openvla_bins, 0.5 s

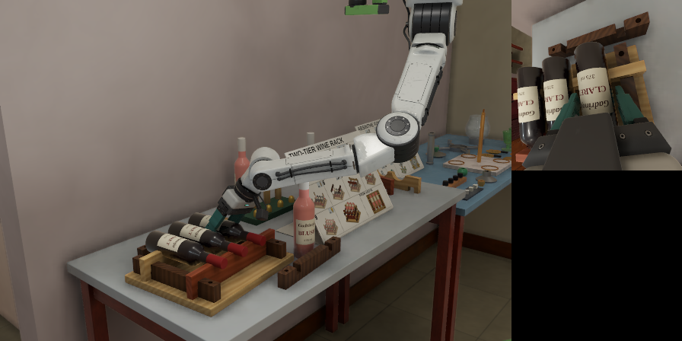R -96 154 1408, -53 75 38, 59 0 81, 67. Base. Camera 619, -3 -96 -27

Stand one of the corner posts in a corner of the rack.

131 108 126 128 128 128 182 128 128 128
